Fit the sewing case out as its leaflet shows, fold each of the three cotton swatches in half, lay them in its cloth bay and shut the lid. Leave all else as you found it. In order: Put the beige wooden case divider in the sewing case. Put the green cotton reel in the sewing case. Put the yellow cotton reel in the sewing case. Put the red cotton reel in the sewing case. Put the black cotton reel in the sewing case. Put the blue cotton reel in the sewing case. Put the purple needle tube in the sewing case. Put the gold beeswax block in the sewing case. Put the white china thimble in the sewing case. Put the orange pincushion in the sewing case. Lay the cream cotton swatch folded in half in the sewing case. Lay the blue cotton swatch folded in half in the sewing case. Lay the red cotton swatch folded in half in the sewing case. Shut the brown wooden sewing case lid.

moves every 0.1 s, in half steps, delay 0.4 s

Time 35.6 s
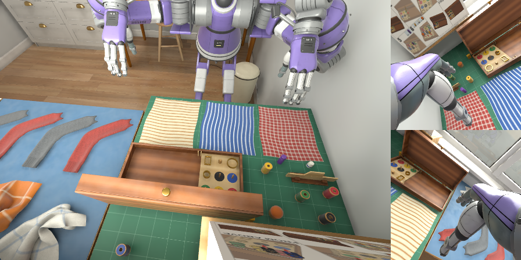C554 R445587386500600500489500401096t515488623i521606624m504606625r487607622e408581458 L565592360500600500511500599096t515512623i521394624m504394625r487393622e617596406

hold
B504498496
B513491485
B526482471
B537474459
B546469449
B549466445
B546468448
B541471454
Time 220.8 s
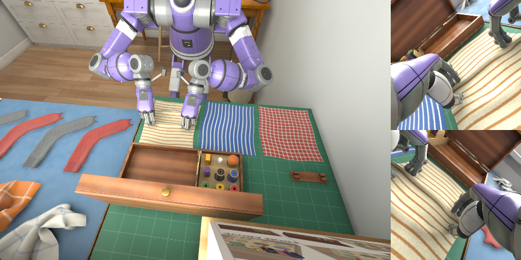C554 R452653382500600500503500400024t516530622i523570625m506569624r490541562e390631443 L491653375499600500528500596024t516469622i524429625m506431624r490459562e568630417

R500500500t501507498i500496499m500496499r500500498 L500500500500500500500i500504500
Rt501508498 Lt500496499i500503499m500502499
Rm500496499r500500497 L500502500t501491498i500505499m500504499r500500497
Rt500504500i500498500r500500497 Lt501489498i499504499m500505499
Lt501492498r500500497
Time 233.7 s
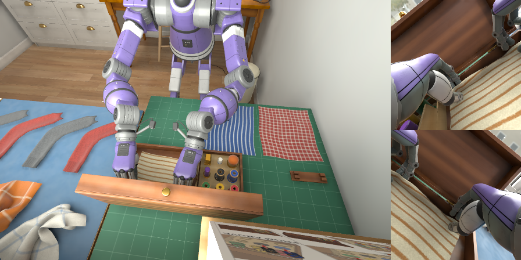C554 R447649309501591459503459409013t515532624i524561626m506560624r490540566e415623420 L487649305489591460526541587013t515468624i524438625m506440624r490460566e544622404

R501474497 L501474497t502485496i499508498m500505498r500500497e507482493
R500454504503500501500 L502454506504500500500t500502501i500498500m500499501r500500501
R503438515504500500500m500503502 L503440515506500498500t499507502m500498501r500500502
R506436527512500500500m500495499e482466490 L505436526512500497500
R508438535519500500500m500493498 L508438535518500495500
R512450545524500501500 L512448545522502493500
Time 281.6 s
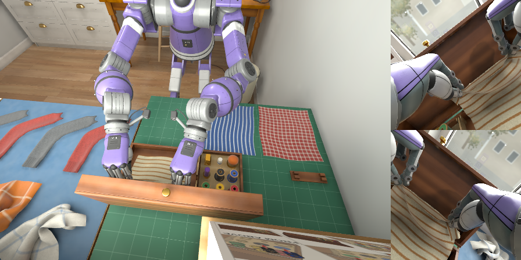C554 R449631302504590456507456410000t516538625i524549625m507548626r490543555e419613414 L486632298487590458527544585000t515461625i525450626m507449627r490456555e541613400

R503540546533500503500 L506534546531500489500
R502544539528500503500 L504542540528500492500
R503544538525500503500 L505544537526500493500
R503538534523500502500e498500501 L506538534523500492500
R501530528518500502500 L504532528520500494500
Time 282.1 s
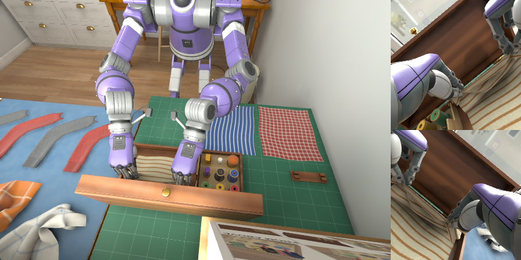C554 R451638312502597477508477403000t516538625i524549625m507548626r490543555e418613414 L487638307493597476529525592000t515461625i525450626m507449627r490456555e543612400

R499522520513500501500 L501522521516500495500
R499514513 L503514512509500496500
R499506506 L503506505
R499502503503500501500
hold
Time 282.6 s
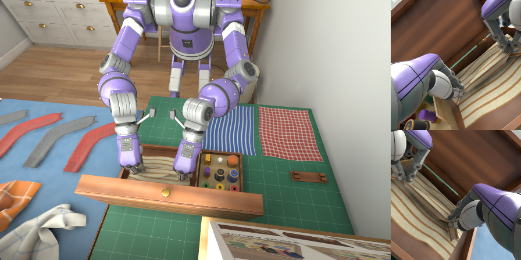C554 R452647321500600495508495400000t516538625i524549625m507548626r490543555e418614415 L488647316498600495530505595000t515461625i525450626m507449627r490456555e542613400

hold
R496498498503500501500 L501500497503500498500
R496494493 L503496493506500498500
R494490487507500500500 L502490489508500497500
R493488485511500502500 L502486484509500496500
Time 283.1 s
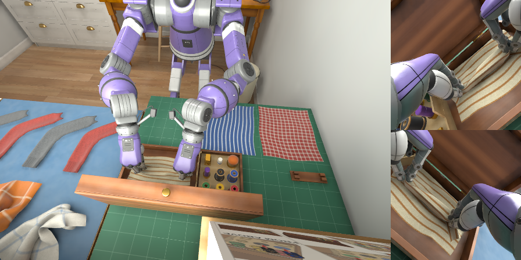C554 R452648322500600498508498400000t516538625i524549625m507548626r490543555e418614415 L488648317499600498530502595000t515461625i525450626m507449627r490456555e542613400

R493484485514500503500 L500484486513500494500
R495484489518500502500 L501484490516500495500
R496488493520500501500 L502488496517500494500
R498494501518500502500 L503496501517500494500
R497500507514500503500 L503500505514500496500
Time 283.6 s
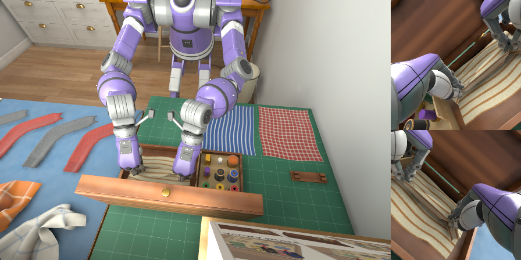C554 R451645320500600503508503400000t516538625i524549625m508548626r490543555e424607411 L488645315501600504530496595000t515461625i525450626m507449627r490456555e534606398

R498504508508500502500 L504502507508500497500
R497504507506500501500 L503502505503500498500
hold
hold
hold
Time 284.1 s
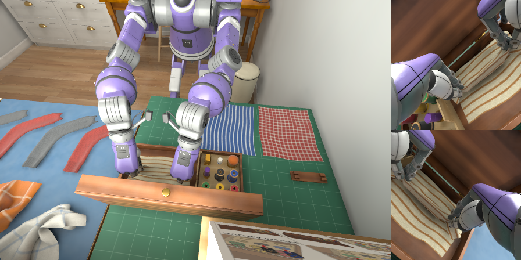C554 R451643320499598517508517402000t516538625i524550626m508548626r490543555e433597407 L488643315505598517529482594000t515461625i525450626m507449627r490456555e524597397

R496504505 L505504504
R495508508 L507508507
R496514512498500501500 L507514510500500500500
R496516512496500500500 L506516513497500499500
R494520513493500500500 L506520513494500502500
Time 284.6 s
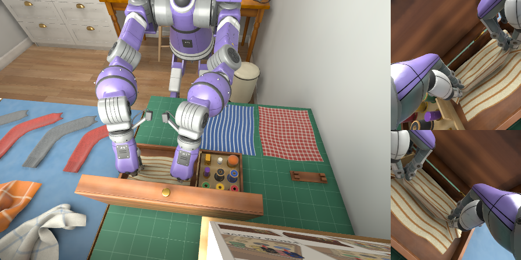C554 R451643320499598519508519402000t516538625i524550626m508548626r490543555e433598408 L488643316505598518529482594000t515461625i525450626m507449627r490456555e525597397

R497520514490500499500 L508518512491500504500
R496518512488500500500 L508516509488500503500
R495514508486500500500 L506514506485500503500
R495512503484500498500 L505514504486500504500
R495514503487500499500 L505514504486500504500
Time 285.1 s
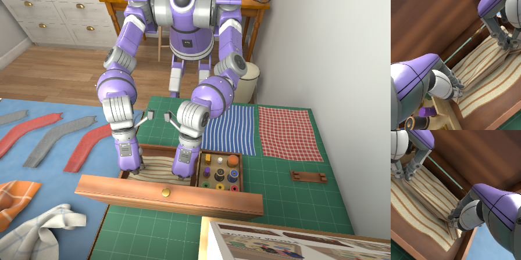C554 R451647323499599513508513401000t516538625i524550626m508548626r490543555e425607410 L489647318504599513529486595000t515461625i525450626m507449627r490456555e533606398

R495512503490500499500 L504512502489500505500
R495510503493500500500 L506512501494500502500
R496506500496500500500 L506512501497502499500
R496506500
hold
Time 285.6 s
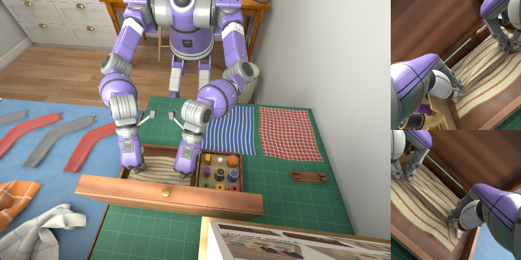C554 R451650323500600501508500400000t516538625i524550626m508548626r490543555e419615415 L489649319500600500529500596000t515461625i525450626m507449627r490456555e541614400

hold
R495504503m498493496 L505510504i497508497
R494504506t500510496i499497498m499498497r500499503 L506510506t500490497i498503499m499503497r500501503
R494506509t499500499i500507501m499508499r500499505 L507510507t500501498i499494500m499494498r500501505
R494504509t499493499i500512500m499514499r500498510 L507508507t500508499i499493499m499488499r500503508
R495502508t499490500i500512500m499514500 L505506508t499510499i499489499m499488499r500501506
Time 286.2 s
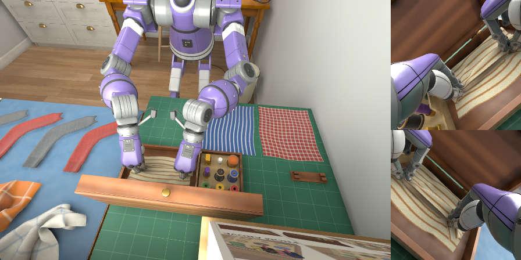C554 R451650323500600498508498400000t516538625i524550626m507548626r490543555e418616415 L489649319499600498530502595000t515461625i525450626m507449627r490456555e542615401

R500502507t499491500i499509499m500509500 L503502508t499511500i500488499m500492500r500501505e510498501
Rt500496500i499504499m500504500 Lt500504500i500493500r500501503
R499502503i499500500
L498502501i500501500
Rm500499500 Li500502500
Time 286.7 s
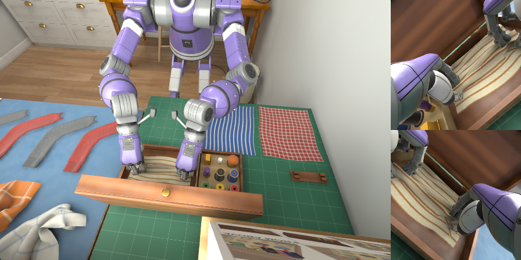C554 R451650325500600498508498400017t515531624i524563626m506563625r490540565e416617416 L490651321500600498530502595016t515469624i524438625m506437625r490459564e545615402

Lt500495499i500501500m500501500
Lt501489498i499504499m500504499r500499498
Lt501484495i499506498m500507497r500500497
L498502501m500506498
Lt500496499i500502500m500503500r500500497
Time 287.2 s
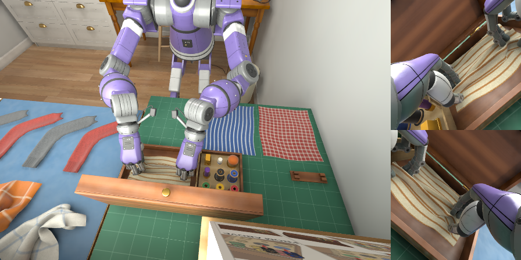C554 R450651326500600498508499400018t515530624i523563626m506564625r490540566e416617417 L490651321500600499530501595018t515469624i524436625m506436625r490460566e545615402

Rt499500500 Lt500503502i500499501m500499501r500500497
Lt499505502m500498501
Lt499505502r500500497
Li501499501m500499501r500499498
Lt500503501r500499500
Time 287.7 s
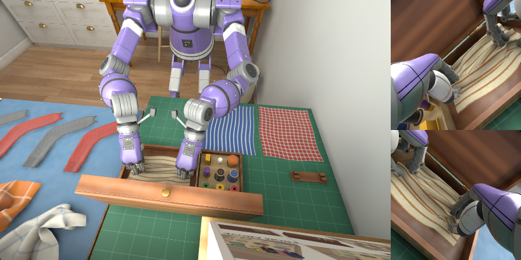C554 R450651326500600499508499400018t515530624i523563626m506563625r490540566e416617417 L490651321500600499530501595001t516457621i523441624m506442623r490460561e545615402

Lr500499502
Lt500502501r500500503
L500498500
L500492500r500501502
Rt501500500 L501488497r500501502
L498488489t500503500i500499500m500498501r500501504
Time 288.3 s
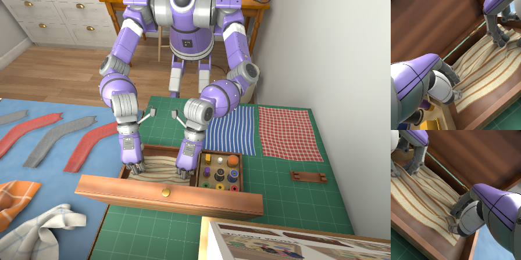C554 R450651326500600499508499400018t515530624i523563626m506563625r490540566e416617417 L490651321500600499530501595007t515463623i524440625m506441624r490459560e545615402

R500500500 L494492483t500505500i500497500m500496501
L491496479t500505500
L494504483
L497512488
L500514496
